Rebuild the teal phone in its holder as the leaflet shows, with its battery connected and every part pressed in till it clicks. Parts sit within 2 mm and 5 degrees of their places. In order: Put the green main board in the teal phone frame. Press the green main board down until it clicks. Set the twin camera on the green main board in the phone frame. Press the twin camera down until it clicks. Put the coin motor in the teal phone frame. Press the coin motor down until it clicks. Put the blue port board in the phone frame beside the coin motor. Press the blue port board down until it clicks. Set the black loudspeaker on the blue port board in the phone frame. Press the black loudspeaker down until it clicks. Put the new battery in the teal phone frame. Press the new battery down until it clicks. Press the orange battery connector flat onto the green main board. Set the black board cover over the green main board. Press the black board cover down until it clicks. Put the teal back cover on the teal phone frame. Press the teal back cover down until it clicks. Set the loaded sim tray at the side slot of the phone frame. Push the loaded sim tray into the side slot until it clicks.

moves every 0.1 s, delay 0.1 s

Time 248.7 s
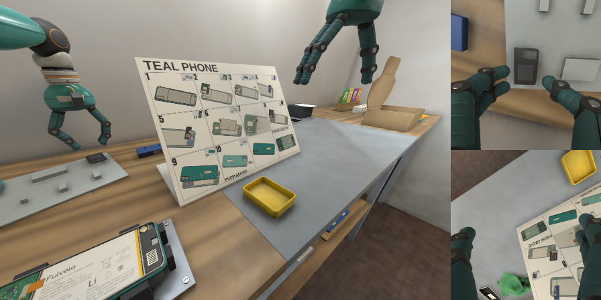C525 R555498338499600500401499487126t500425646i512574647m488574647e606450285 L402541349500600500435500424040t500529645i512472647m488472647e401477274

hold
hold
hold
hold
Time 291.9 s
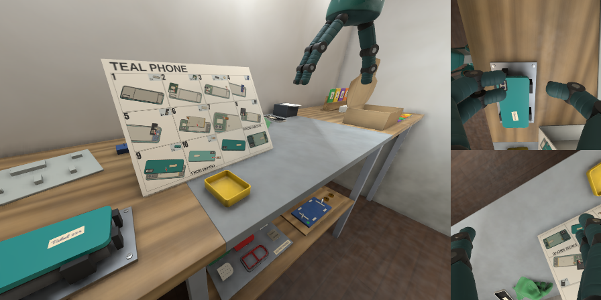C525 R555498338499600500401499487126t500425646i512574647m488574647e606450285 L410524269500600500449500586045t500532630i512469631m488470630e363452212

hold
hold
hold
L500500500
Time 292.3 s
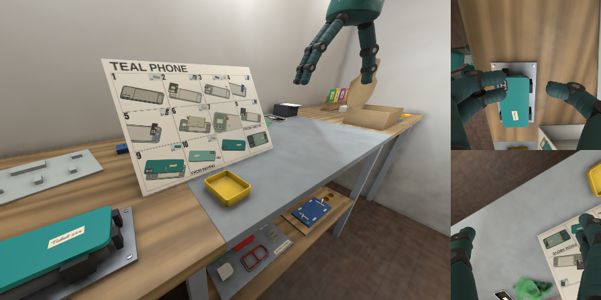C525 R555498338499600500401499487126t500425646i512574647m488574647e606450285 L410524269500600500449500586045t500532630i512469631m488470630e363452212

hold
hold
hold
hold
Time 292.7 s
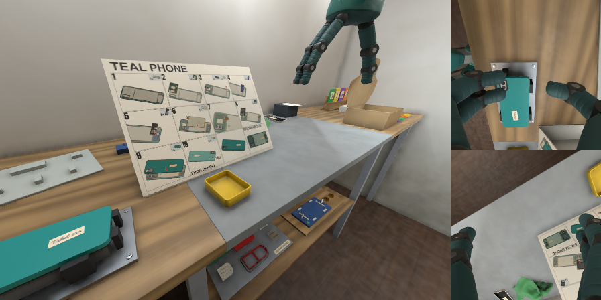C525 R555498338499600500401499487126t500425646i512574647m488574647e606450285 L410524269500600500449500586045t500532630i512469631m488470630e363452212

done
